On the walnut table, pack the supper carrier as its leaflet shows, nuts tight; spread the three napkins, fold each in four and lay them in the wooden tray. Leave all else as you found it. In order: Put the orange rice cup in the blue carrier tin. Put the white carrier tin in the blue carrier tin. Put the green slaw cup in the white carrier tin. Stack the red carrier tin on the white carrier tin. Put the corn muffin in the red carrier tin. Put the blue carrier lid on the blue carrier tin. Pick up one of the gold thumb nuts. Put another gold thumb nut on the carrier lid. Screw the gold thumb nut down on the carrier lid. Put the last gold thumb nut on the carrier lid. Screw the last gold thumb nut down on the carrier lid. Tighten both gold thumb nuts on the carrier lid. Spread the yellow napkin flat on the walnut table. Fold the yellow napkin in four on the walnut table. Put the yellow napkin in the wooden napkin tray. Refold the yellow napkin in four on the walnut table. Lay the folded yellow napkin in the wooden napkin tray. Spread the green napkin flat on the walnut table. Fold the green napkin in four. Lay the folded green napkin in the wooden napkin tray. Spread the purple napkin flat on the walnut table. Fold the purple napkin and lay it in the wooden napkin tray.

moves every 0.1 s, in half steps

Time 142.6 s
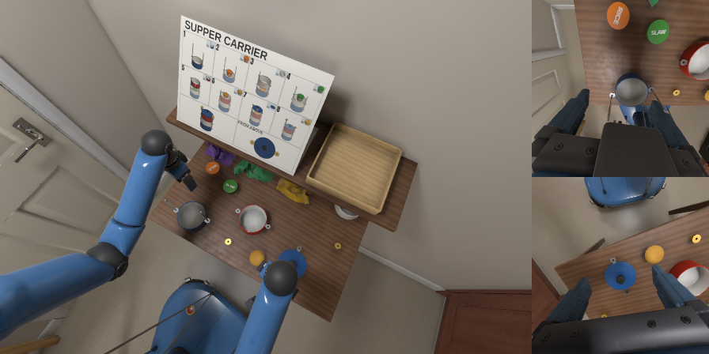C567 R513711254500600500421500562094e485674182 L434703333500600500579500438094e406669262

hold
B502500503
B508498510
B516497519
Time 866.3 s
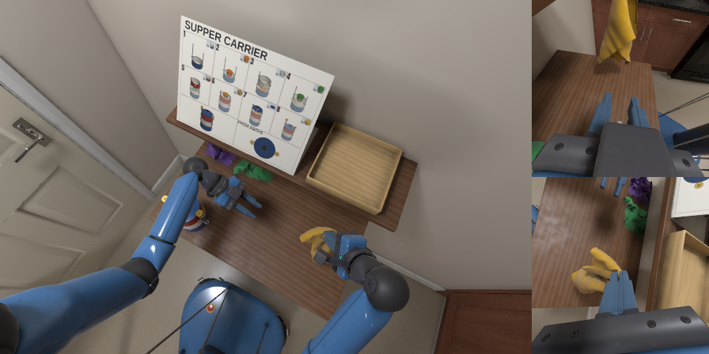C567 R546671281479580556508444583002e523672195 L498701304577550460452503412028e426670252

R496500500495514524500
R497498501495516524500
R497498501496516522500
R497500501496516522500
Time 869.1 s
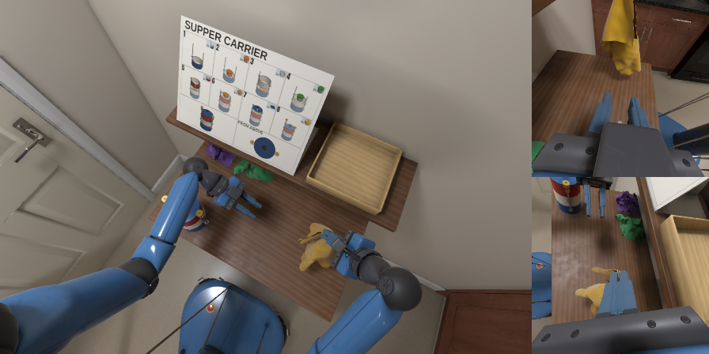C567 R545671282465575557542458581002e525671196 L498701304577550460452503412028e426670252

hold
hold
hold
hold
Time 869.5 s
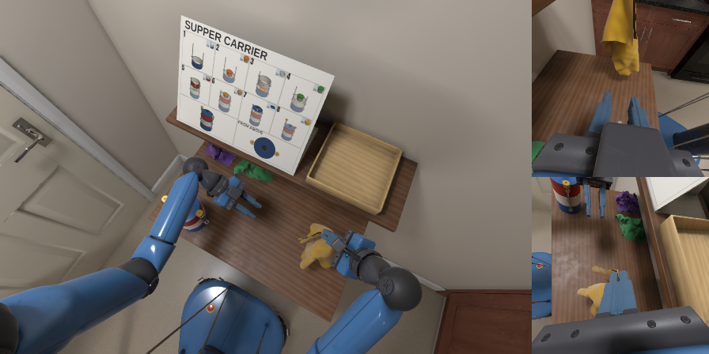C567 R545671282465575557542458581002e525671196 L498701304577550460452503412028e426670252

hold
hold
hold
hold
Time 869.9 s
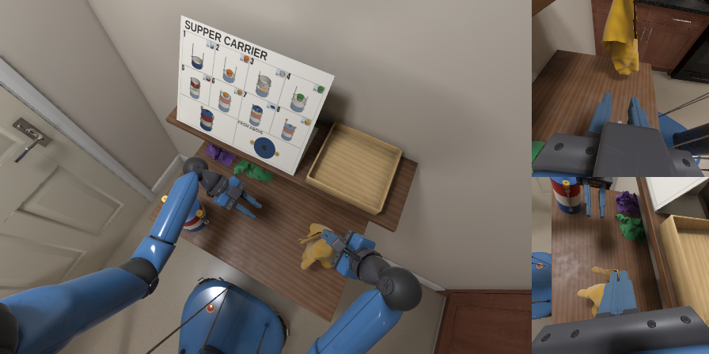C567 R545671282465575557542458581002e525671196 L498701304577550460452503412028e426670252

hold
hold
hold
hold
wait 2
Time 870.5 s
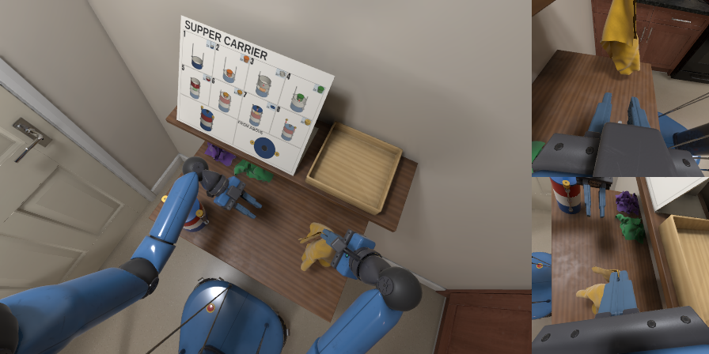C567 R545671282465575557542458581002e525671196 L498701304577550460452503412028e426670252

hold
hold
hold
hold
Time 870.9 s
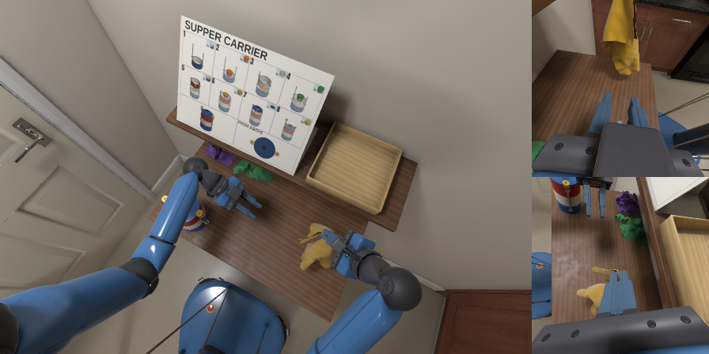C567 R545671282465575557542458581002e525671196 L498701304577550460452503412028e426670252

hold
hold
L502498496498498499500
L505498494498496499500
L507498490499492497500
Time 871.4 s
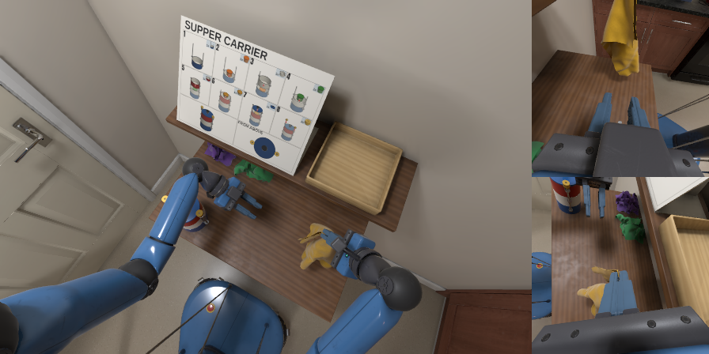C567 R545671282465575557542458581002e525671196 L498701304577549460453503412028e426670251

L511496485499488497500
L515492478498484495500
L515490476498480495500
L515492474498478495500
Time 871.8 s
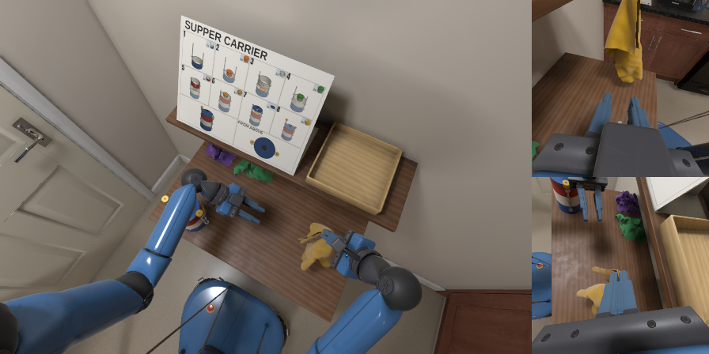C567 R545671282465575557542458581002e525671196 L501699300583547470464503407028e423672243

L516494475496480494500
L516494475496480494500
L518492475498478495500
L518492475498478495500
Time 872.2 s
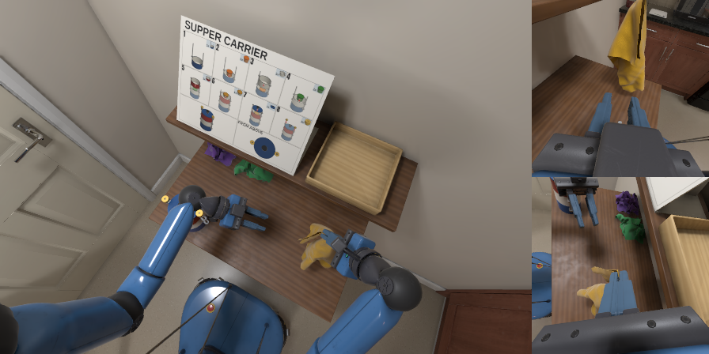C567 R545671282465575557542458581002e525671196 L505698294589543483480502402028e419673232

L516492475496480494500
L514492475496480494500
L515492476498480495500
L517494477499482493500
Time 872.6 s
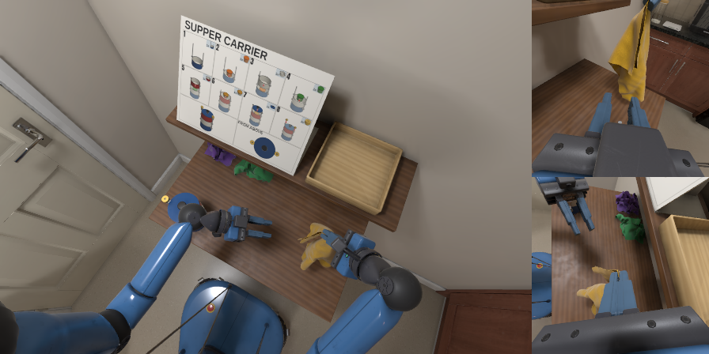C567 R545671282465575557542458581002e525671196 L508697289592539494494500400028e414672223

L518496480499484493500
L519496482501484494500
L520498485501484494500
L520498485501484494500
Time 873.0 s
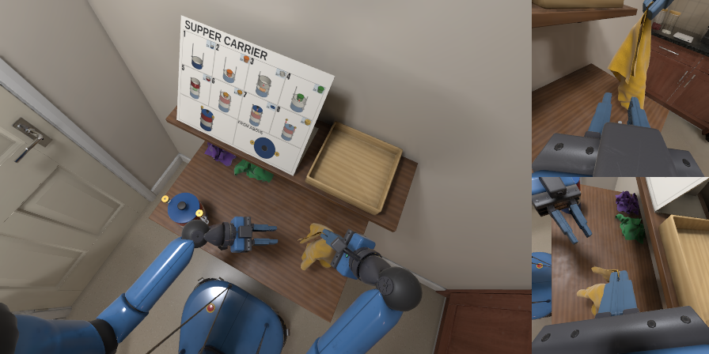C567 R545671282465575557542458581002e525671196 L513696285594534508508500400028e408671218

L520498485501484494500
L520498485501486494500
L518498484501486494500
L518498486500486496500
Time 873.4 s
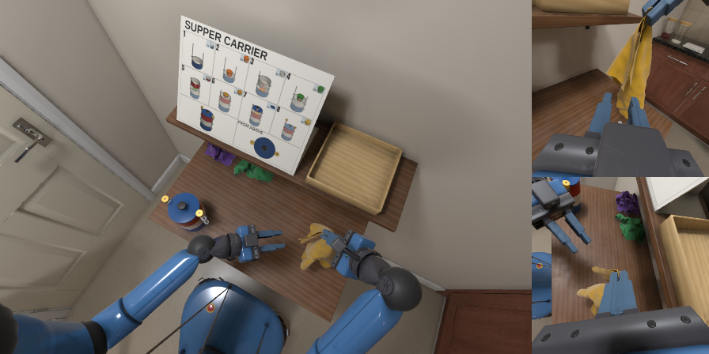C567 R545671282465575557542458581002e525671196 L518695281594530519520500402028e404671217

L519496487501486494500
L517496488501488494500
L511498490502490496500
L508498493501494498500
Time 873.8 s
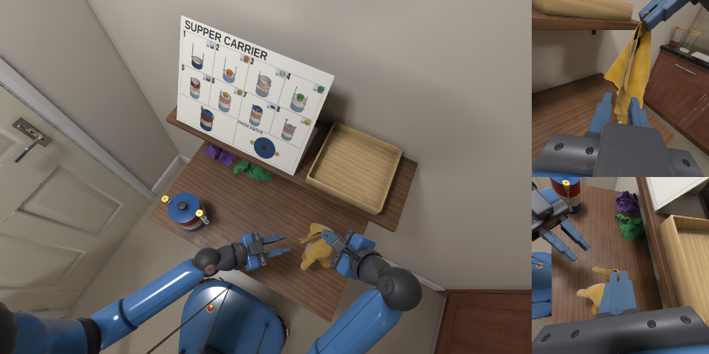C567 R545671282465575557542458581002e525671196 L521695279592526528529500404028e401670219

L507500494
L504500497501498498500
hold
hold
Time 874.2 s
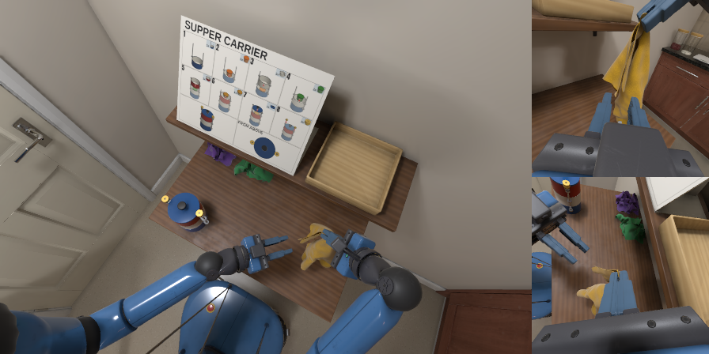C567 R545671282465575557542458581002e525671196 L522695278592525529530500405028e400670220

hold
L502500501
L504500502
L507502503
L509502504
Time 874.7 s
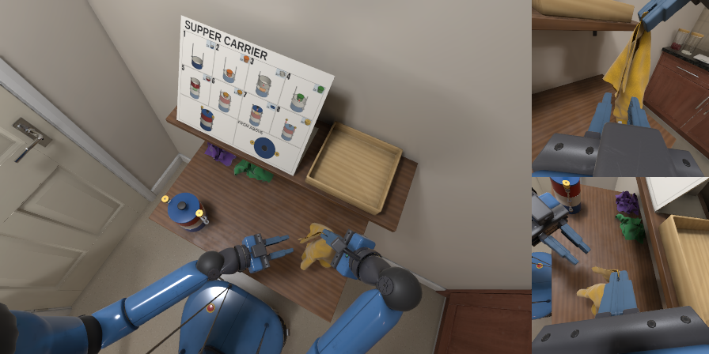C567 R545671282465575557542458581002e525671196 L523695279592525529530500405028e401671220

L513502506500498500500
L517504506
L519504507499498502500
L519504507
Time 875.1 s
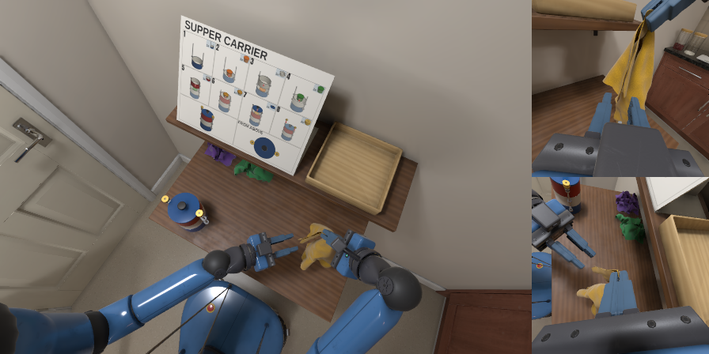C567 R545671282465575557542458581002e525671196 L527696280592526531532500405028e404671222

L518504508500498500500
L516506508
L519504507500498500500
L519504507500496500500
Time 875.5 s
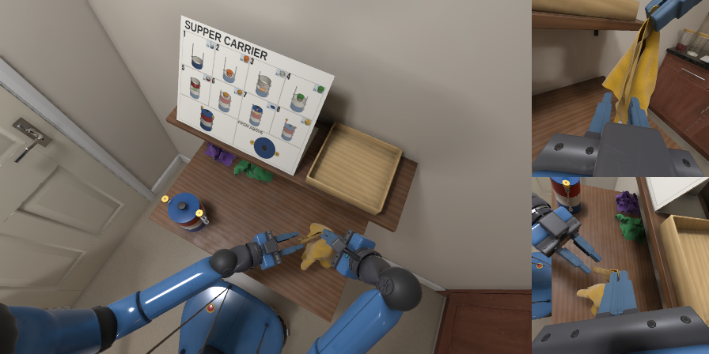C567 R545671282465575557542458581002e525671196 L531697282591526532533500406028e408672225

L518504508
L516504508
L513504506500498500500
L511502505
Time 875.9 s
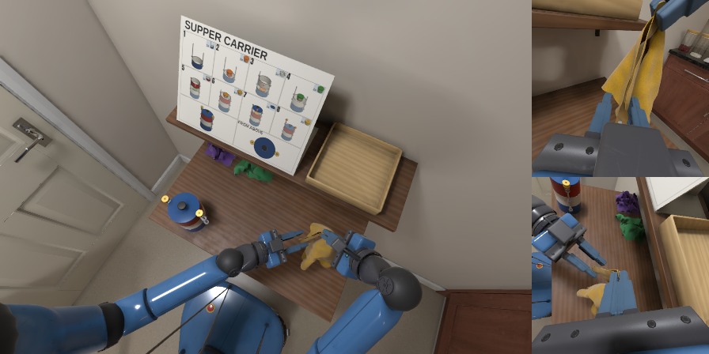C567 R545671282465575557542458581002e525671196 L535698284591525533535500406028e411673227

L507500503
L504500502
hold
hold
L500500500500500500493
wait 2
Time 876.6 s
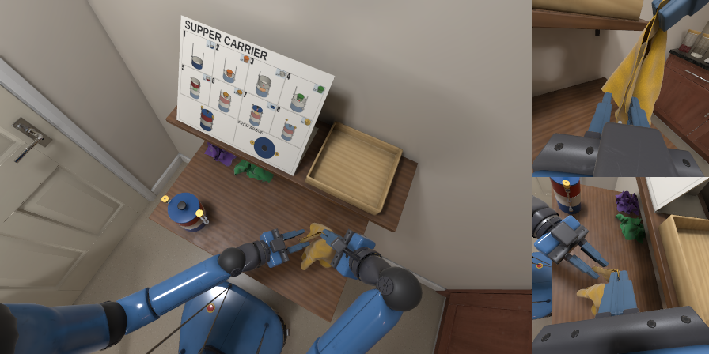C567 R545671282465575557542458581002e525671196 L535698284591526534535500406028e412673227

hold
L501498498500500500496
hold
L500500500
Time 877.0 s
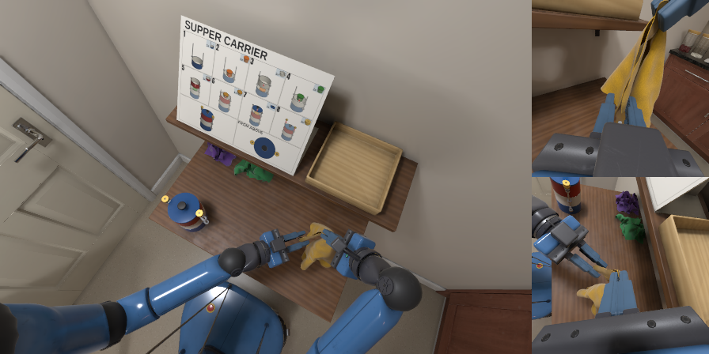C567 R545671282465575557542458581002e525671196 L536698284591526534535500406020e412673227

hold
L500500500500500500493
hold
L500500500500500500497
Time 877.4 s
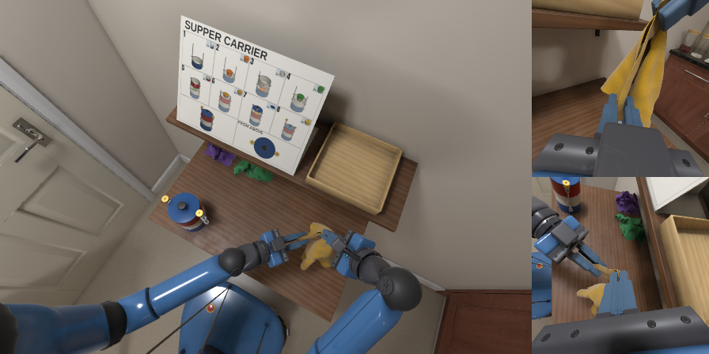C567 R545671282465575557542458581002e525671196 L536698284591526534535500406013e412673227

hold
hold
L498498499
L498498499500500500497
L500500500500500500497
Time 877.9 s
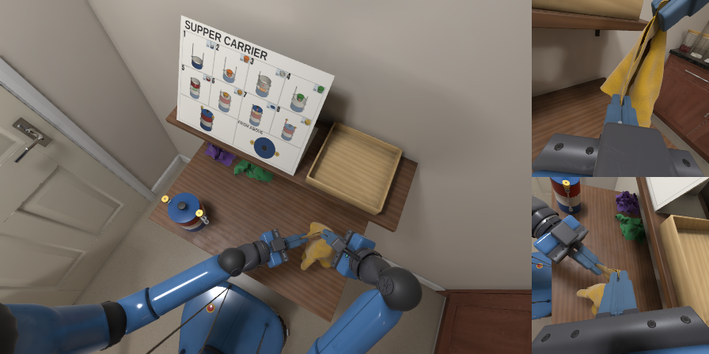C567 R545671282465575557542458581002e525671196 L535698284591526534535500406004e412673227

L500500500500500500497
hold
hold
hold
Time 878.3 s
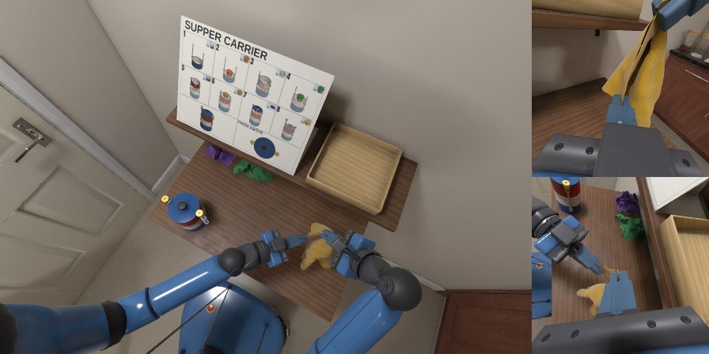C567 R545671282465575557542458581002e525671196 L535698284591526534535500406002e412673227

hold
L500500500500500500504
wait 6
L498498499
R500498500502500501500 L497496501501500503500
L495494502504502506500
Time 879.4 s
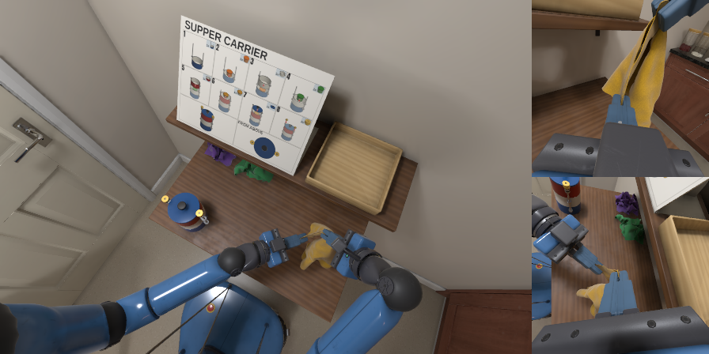C567 R545671282465574557542458581002e525671195 L535698284590526534535500406002e412673227

R501498498504498502500 L492492503505504509500
R501498498503498504500 L490490502504506511500
R503498499503498504500 L490488502505506513500
R502498501505498504500 L489488504505506513500
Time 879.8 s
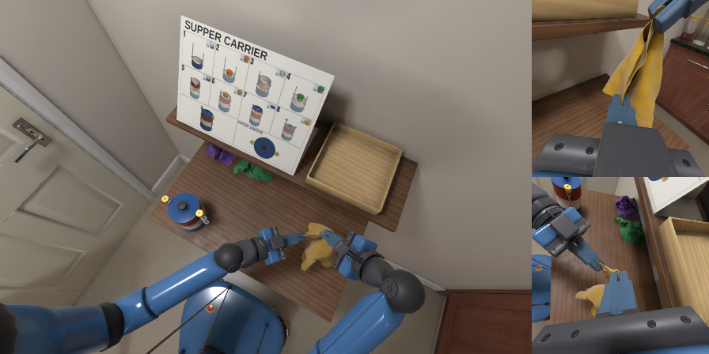C567 R545670282462572558542457580002e525671195 L533696285589533531530507405002e412673227

R500498500505498504500 L489488504506506511500
R501498498503498504500 L489488504506506511500
R501496498503498504500 L488488503505506513500
R503496499505498504500 L488488503507506514500
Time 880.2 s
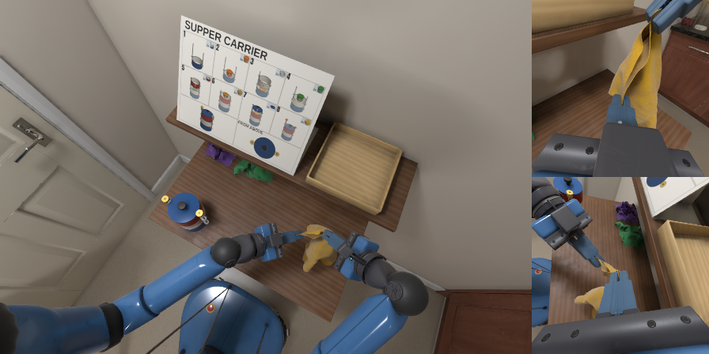C567 R545670282459570559542456580002e525671195 L531693285587540528525513404002e412673227

R503498499505498504500 L489488506507506512500
R501498498505496504500 L491486505507508512500
L492486503508508515500
R503498499505498503500 L491486505509510518500
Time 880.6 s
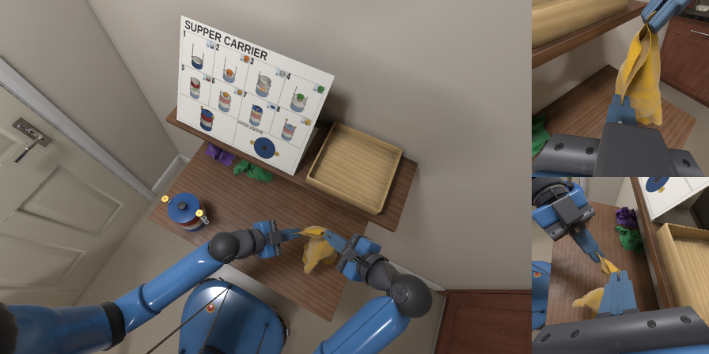C567 R546669281456566561541455579002e526671194 L528690286584548526517522404002e413673227

R503496499505498503500 L493486506511512518500
R503498499505496504500 L494484504513512519500
R503498499505496504500 L495482502513512519500
R504498497507498503500 L496482503513514519500
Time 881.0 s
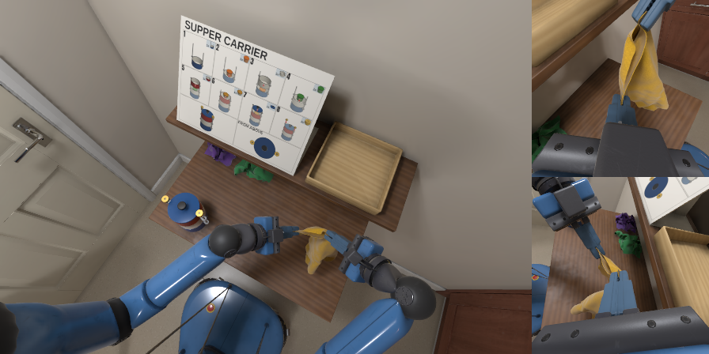C567 R546669281453562562540453578002e526671194 L527687287578558523504533406002e417673229

R504498497507498503500 L496484505515514520500
R503498499505496504500 L494484504515514520500
R503496499505496504500 L494482504515514520500
R503498499507496503500 L495482506515514520500
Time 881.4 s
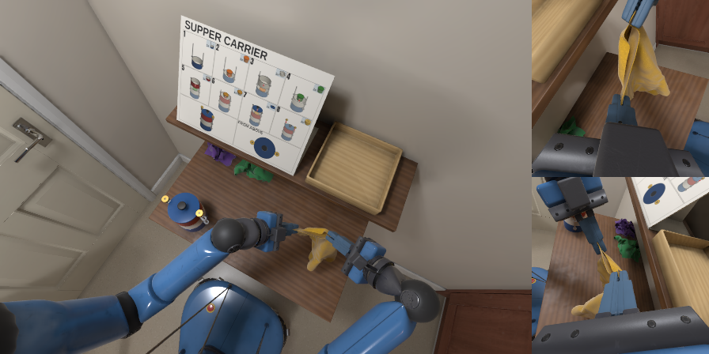C567 R547669281450559563540451577002e526671193 L526683288572566522490542410002e422673233

R503498499507498503500 L496484505513514519500
R501498498505498503500 L494482504513514519500
R502498496505496503500 L494482504513512519500
R504498497505496504500 L496482505513510519500
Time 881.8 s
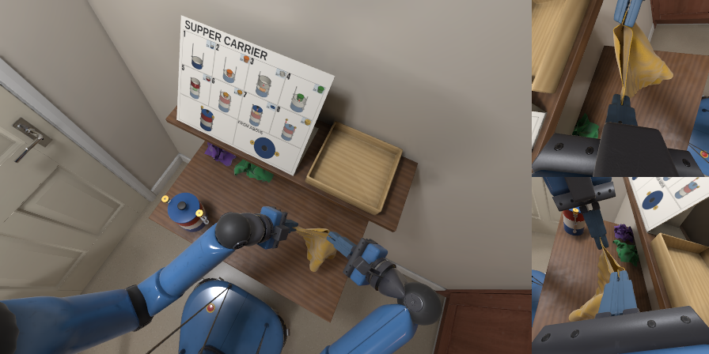C567 R547668280446554565539448576002e526671193 L524679289563574523473549417002e427672237

R503498499505498504500 L497482505512506517500
R503498499505498503500 L498484504511502514500
R501500498505496503500 L498484504511498514500
R501500498504496502500 L500482504509496513500
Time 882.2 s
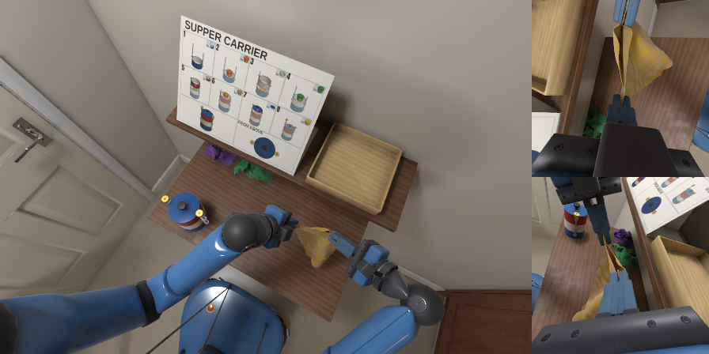C567 R548668280443550565539446575002e527671193 L524676290554579529466552421002e433671239

R503498499504498502500 L501482503510496511500
R503498499505498503500 L501484503510496511500
R501500498505498503500 L501482503510496511500
R501500498503498504500 L500482504510496511500
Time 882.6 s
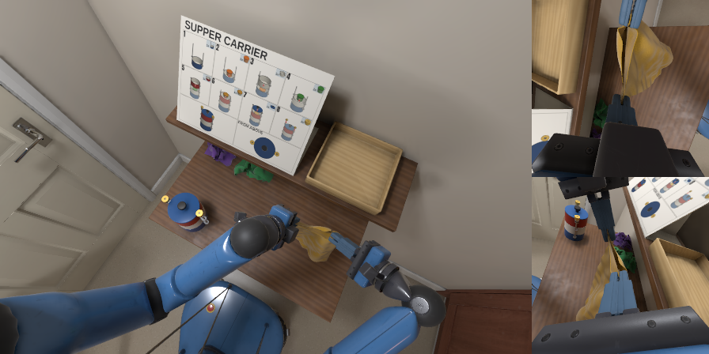C567 R548668280441547566538444574002e527671193 L524672291546581537464555425002e438670241

R503500499503498504500 L501482503510496511500
R503500499504498502500 L501484503509496509500
R501500498504498502500 L499488502507496508500
L499490502505496504500
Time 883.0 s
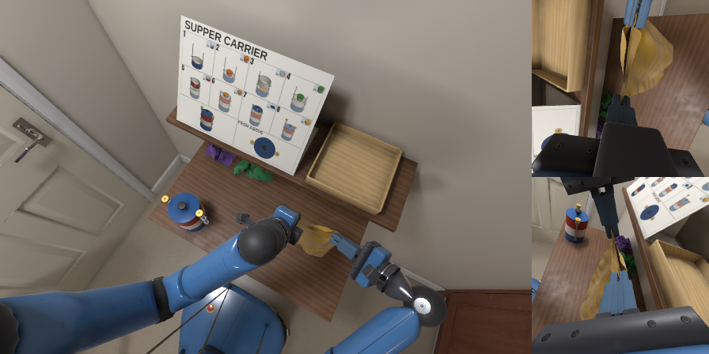C567 R549668280439544566538443573002e528671193 L524669292540581543463557427002e442669241

R500498500502498501500 L500494500503498504500
hold
R500500500
hold
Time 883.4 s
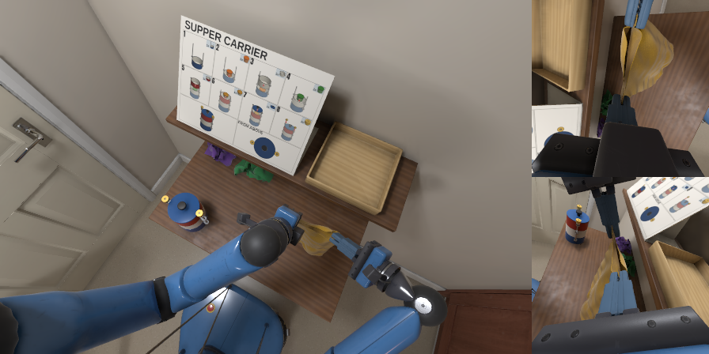C567 R549668280439543566538443573002e528671193 L524668292539581544462557427002e443669241

hold
hold
hold
hold
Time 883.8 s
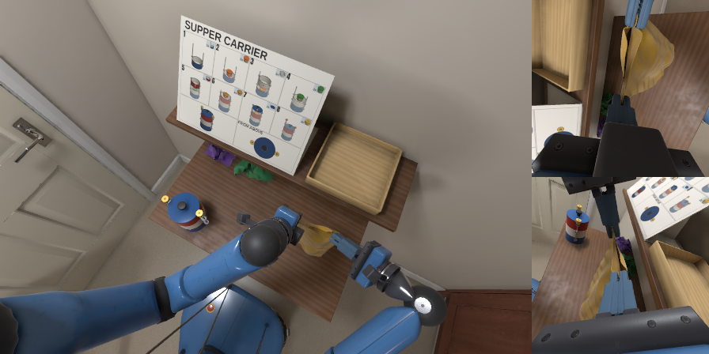C567 R549668280439543566538443573002e528671193 L524668292539581544462557427002e443669241

hold
hold
R501494498501502498500 L500494500503500499500
R503488499 L502486501
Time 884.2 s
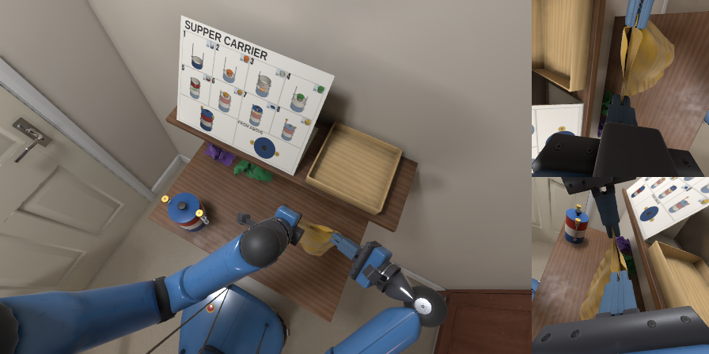C567 R549668280439544566538442573002e528671193 L525668292539581544463558427002e443669241

R504478500504500497500 L502476501504500497500
R506466501507500494500 L504466500506500496500
R506456501510502493500 L506456501511500496500
R508446502511502492500 L508448502511500494500
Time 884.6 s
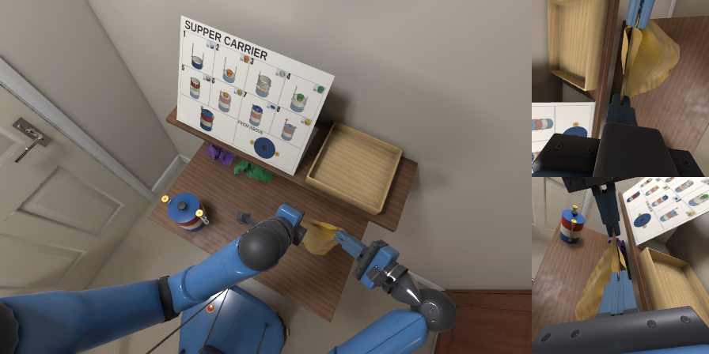C567 R550659280442542569536437569002e529671194 L526659292541577549464563431002e446668242

R509442500511502492500 L509442500511500494500
R509442500511504492500 L509440500512500493500
R510440502512504493500 L508440502514500493500
R510440502513502491500 L508442502513500495500
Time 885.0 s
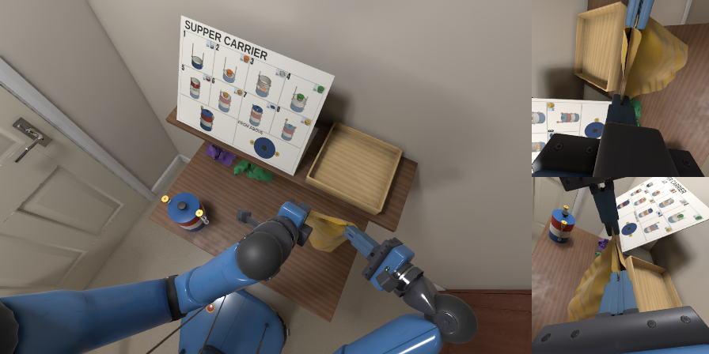C567 R552646280446540574533429562002e533670196 L528646292545570556468571438002e451666242

R509440500511502490500 L508442502511500494500
R509440500511502492500 L508440502512500493500
R510442502511502492500 L508440502512498493500
R510442502512502493500 L508440502514500493500
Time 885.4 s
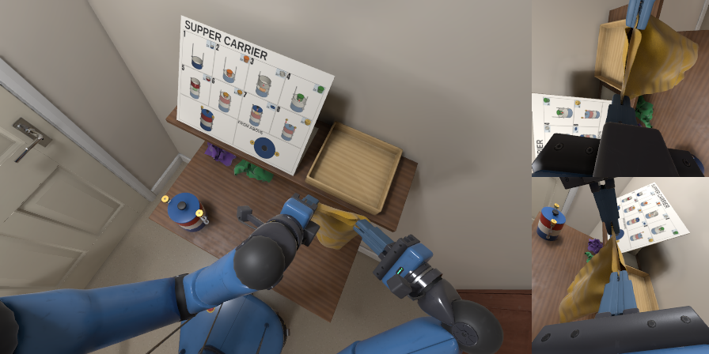C567 R554633281450537578529422556002e538668200 L530633293548562562471578444002e458663243

R508442502512502493500 L508444502511500494500
R507444503511502492500 L507446503511500494500
R506448505510502493500 L506446505511500494500
R506450507510502493500 L506448507510500493500
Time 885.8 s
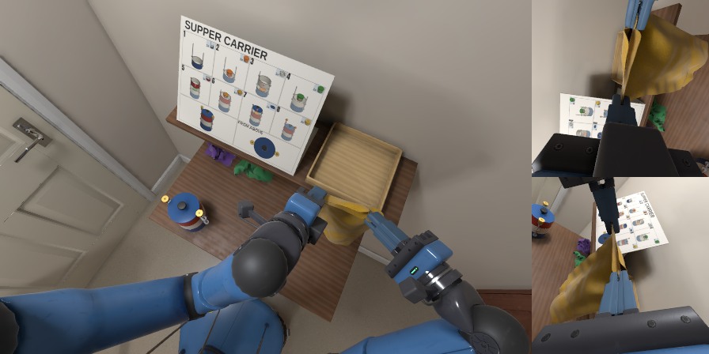C567 R556622282452534581525417549002e544665204 L532622293551554567475584451002e464660244

R506450507509502495500 L503450508509500495500
R505452509509502495500 L502452510509500495500
R505454509509500495500 L504454511509498495500
R505452509509500495500 L505452509511498496500
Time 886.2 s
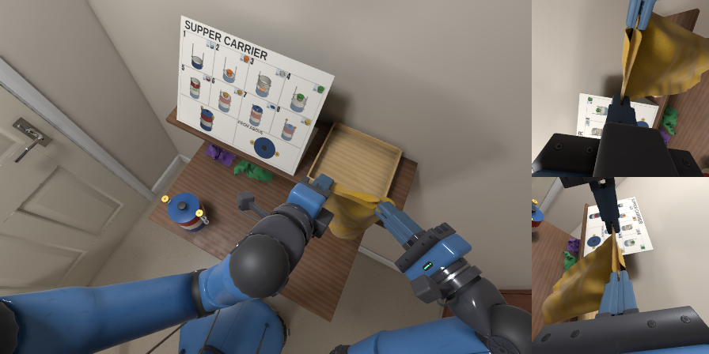C567 R557611284454530584522413543002e549662208 L532611296552548570478587457002e469656245

R505452509509502495500 L503452508511500496500
R505454509509502495500 L503452508509500495500
R505454509509500495500 L504454511509500495500
R507454510509500495500 L504456511509500495500
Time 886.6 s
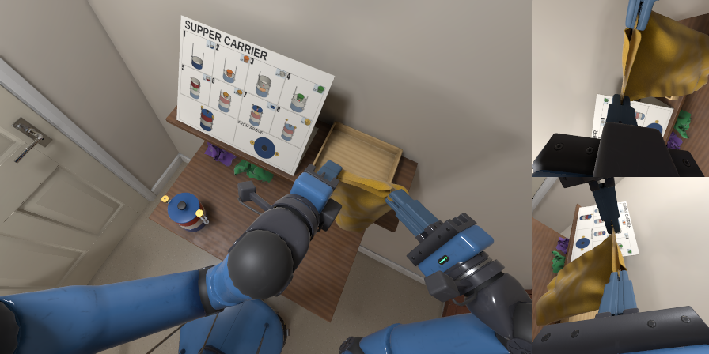C567 R558601286455526586519409538002e555657213 L534601298554541573481591463002e475652247

R507462512507502494500 L506462511507500494500
R508470515506502496500 L507468514
R509478518 L509478519503500499500
R512486521 L510486522503500499500
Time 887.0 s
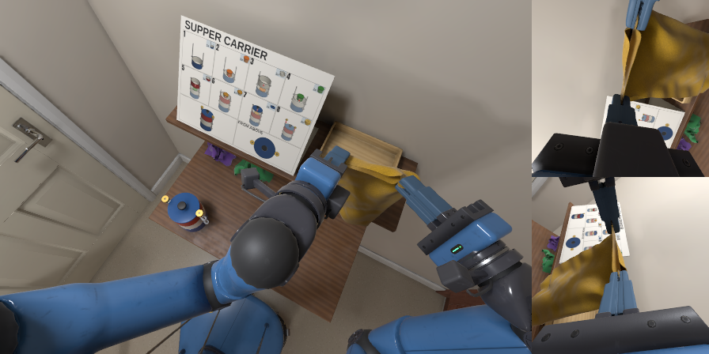C567 R560595289456524587518408534002e559653217 L535595301555538575482592466002e478648249

R513492524 L510492525
R514496526 L512496526500500500500
R514498526 L512498526
R515498525 L512498526
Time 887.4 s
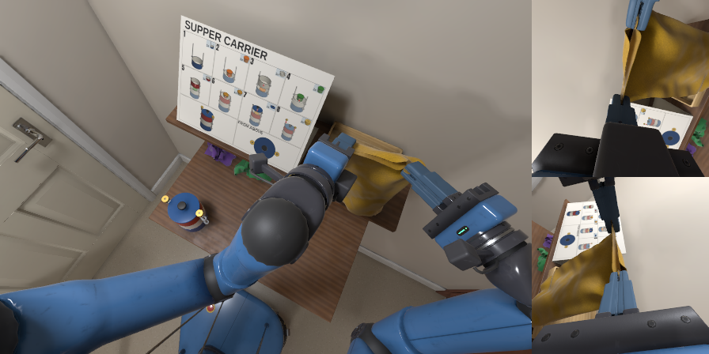C567 R563594295456524587518408534002e560651220 L538594307555538575483592466002e479646253

R515498525497502501500 L512498526499500502500
R515498525 L512498526497500501500
R513498524 L512498526
R512498526500500500500 L512498526
